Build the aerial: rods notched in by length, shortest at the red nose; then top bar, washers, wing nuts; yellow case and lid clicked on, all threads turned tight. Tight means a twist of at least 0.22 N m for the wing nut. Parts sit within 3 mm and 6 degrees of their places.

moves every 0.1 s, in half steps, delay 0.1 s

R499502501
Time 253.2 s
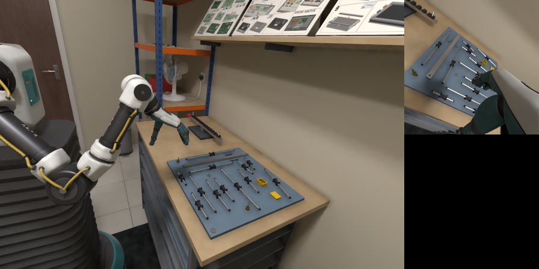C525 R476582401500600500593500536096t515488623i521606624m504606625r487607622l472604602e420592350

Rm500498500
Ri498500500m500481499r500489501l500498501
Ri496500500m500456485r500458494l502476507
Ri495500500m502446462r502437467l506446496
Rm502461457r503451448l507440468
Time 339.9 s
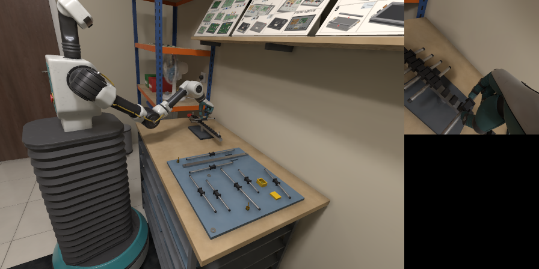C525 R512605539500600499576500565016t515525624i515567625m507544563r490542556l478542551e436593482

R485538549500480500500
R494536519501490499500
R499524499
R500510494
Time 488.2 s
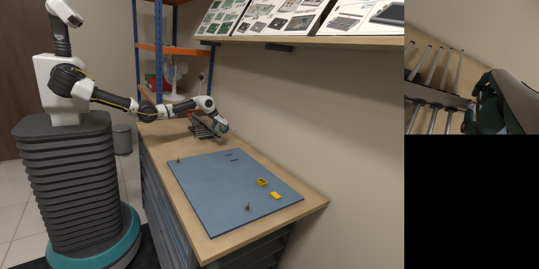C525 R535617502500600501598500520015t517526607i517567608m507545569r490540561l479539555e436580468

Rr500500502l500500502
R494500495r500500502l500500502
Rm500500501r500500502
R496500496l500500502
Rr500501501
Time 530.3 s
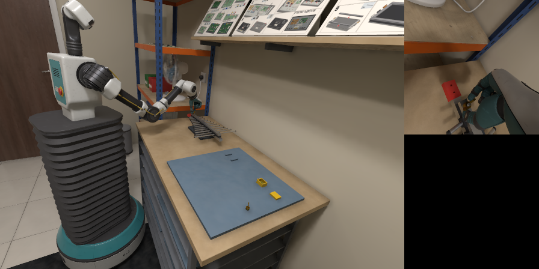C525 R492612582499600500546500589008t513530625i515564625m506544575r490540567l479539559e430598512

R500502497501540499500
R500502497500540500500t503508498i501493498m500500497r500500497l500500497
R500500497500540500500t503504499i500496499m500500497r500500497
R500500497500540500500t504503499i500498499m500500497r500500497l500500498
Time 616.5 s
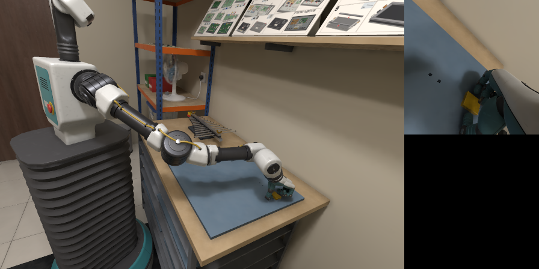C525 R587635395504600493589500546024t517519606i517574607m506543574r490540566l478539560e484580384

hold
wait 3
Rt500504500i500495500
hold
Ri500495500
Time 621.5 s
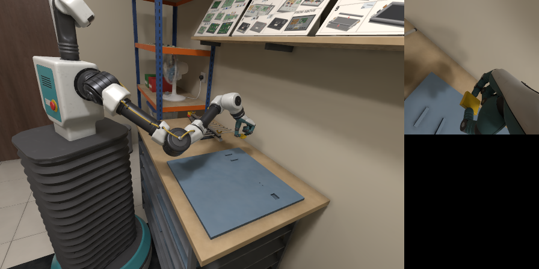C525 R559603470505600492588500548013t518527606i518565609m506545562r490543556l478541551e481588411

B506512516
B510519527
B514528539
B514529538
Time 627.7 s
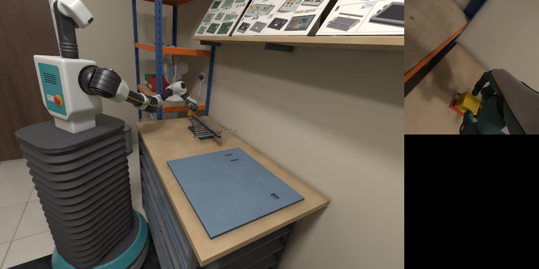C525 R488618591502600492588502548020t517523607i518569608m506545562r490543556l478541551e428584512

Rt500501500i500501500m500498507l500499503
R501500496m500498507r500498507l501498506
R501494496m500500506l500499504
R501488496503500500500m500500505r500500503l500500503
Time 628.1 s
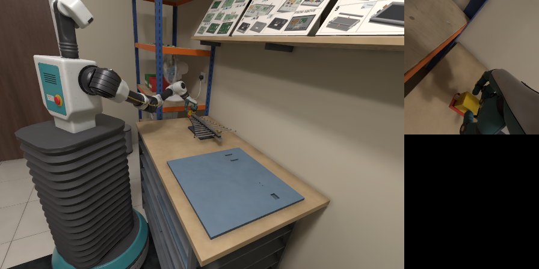C525 R488618592502600492588502548019t517523607i517570608m506543570r490541562l479540556e428584512

R501486496509500503500r500500502l500500502
R500490494514500505500m500500502r500500502
R501494493513502504500
Rr500499501l501500501
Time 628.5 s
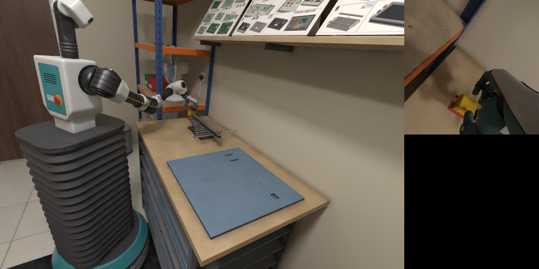C525 R488615592500600499588500548019t517523607i517570608m506543574r490541565l478540558e428585511

hold
hold
R500500497l500500501
Rt501505500i500495500
R501502496
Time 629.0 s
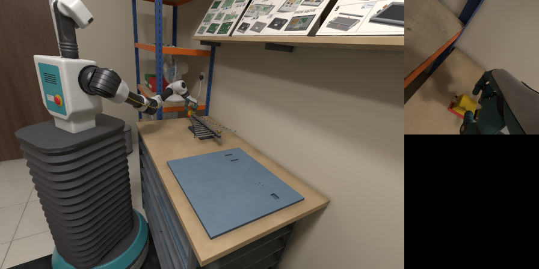C525 R488615592500600500588500547019t517523607i517570608m506543574r490540566l479539559e428586511

Ri500495500
R501504496i501495500
R500504494t500502500i501495500
R500506494i501495500
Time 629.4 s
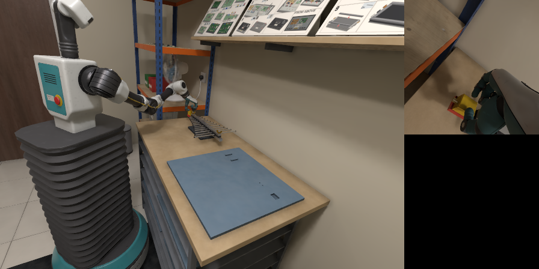C525 R488615592500600500588500547011t518528607i518564608m506543574r490540566l479539560e428586511

R500508494t500503500i500495500
R500510497t500504500i500495500
R501512496t500504499i500495500
R500514494t500504499i501495500
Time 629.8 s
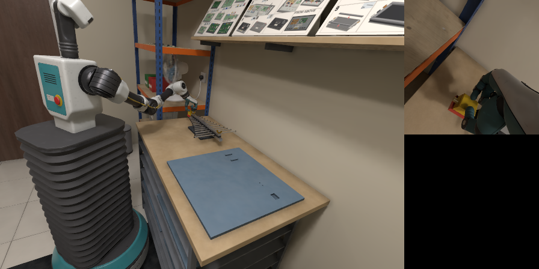C525 R488616592500600500588499547005t518531607i518558608m506543574r490540566l479539560e428587511

R500518494t500504500i501495500
R497520494i500496500
R497524494t500503501
R498526493t500503500
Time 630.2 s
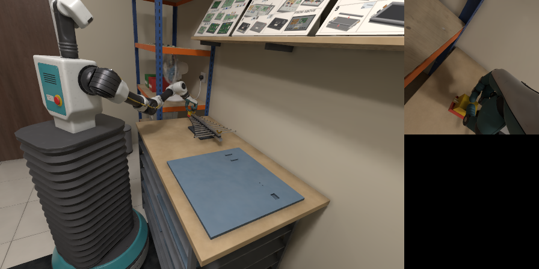C525 R488617592501600501588499547000t517536606i519553607m506543574r490540566l479539560e428587511

R501502496500500500500t500503501
R500502494499500501500t500503501
Rt500504501
Rt500504500
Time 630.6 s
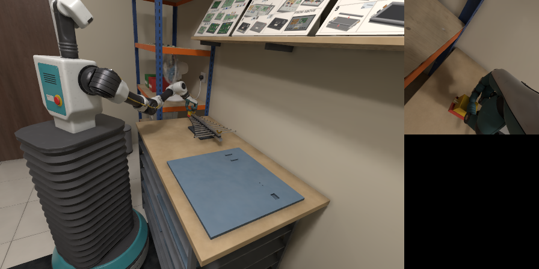C525 R489617592501600501588499547000t517539606i519552607m506543574r490540566l479539560e428587511

Rt500501499i500498499m500500499l500500499
R500504494t501501498i501497498m500500497r500501498l500500498
Ri501497499m500500498r500500498
R497490492499498501500t500498502i500502502r500500498
R494474489t498486507i497516507m500500501r500500501
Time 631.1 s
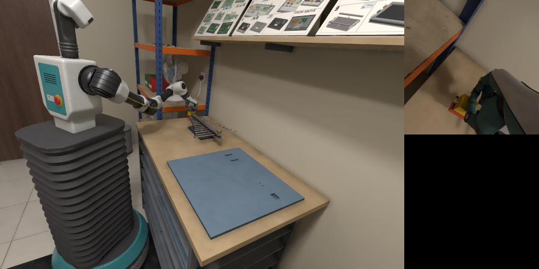C525 R488617592501600501588499547000t518540606i520551607m506543572r490540564l479539558e428587511

R486452476500500500500t498474510i496529509m500500502r500500502l500500501
R473438458t496475507i496528506m500500502
R461434439t498484502l500500501
R454438429t499493500
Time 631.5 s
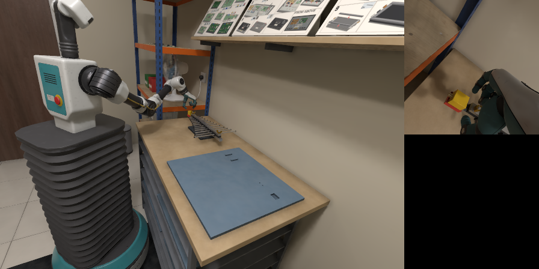C525 R484606587500600501588499547033t515514616i515581617m506543574r490540566l478539559e426589510

R451442424t501497500l501500501
R449444423t500499500
R451448424t500499500
R455450428
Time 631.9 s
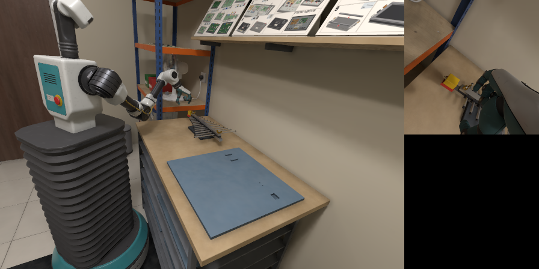C525 R474595572501600501588499547039t515509616i515584616m506543574r490540566l479539560e418595507

R464462442
R474472457
R488486475
hold
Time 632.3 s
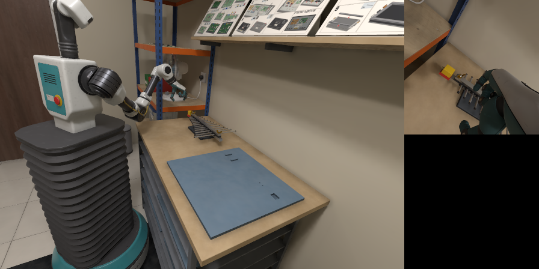C525 R467587562501600501588499547040t515509616i515584616m506543574r490540566l479539560e412596507

R501500496
hold
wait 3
R503502494
R505502491
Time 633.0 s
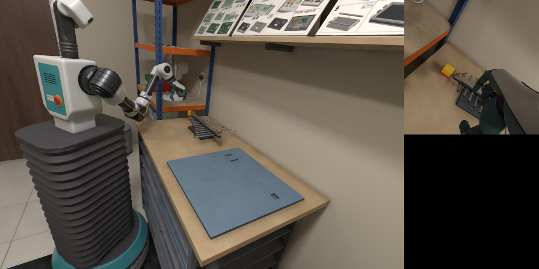C525 R467587562500600500588500547040t515509616i515584616m506543574r490540566l479539560e412596508

hold
R504502496
hold
hold
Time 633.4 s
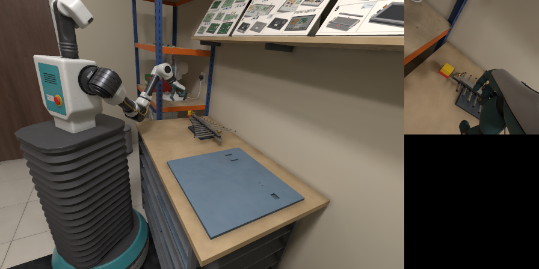C525 R467587562500600500588500547040t515509616i515584616m506543574r490540566l479539560e412596507

hold
hold
hold
hold
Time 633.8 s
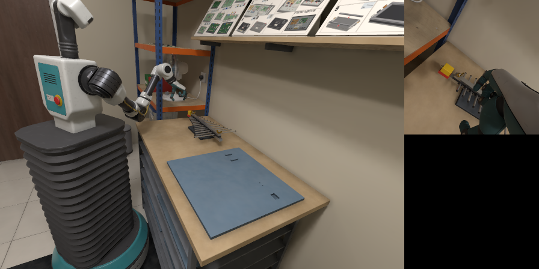C525 R467587562500600500588500547040t515509616i515584616m506543574r490540566l479539560e412596507

hold
hold
hold
hold
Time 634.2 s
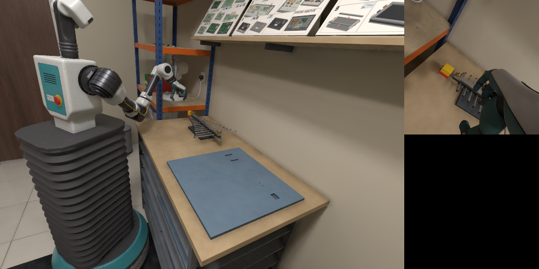C525 R467587562500600500588500547040t515509616i515584616m506543574r490540566l479539560e412596507

done
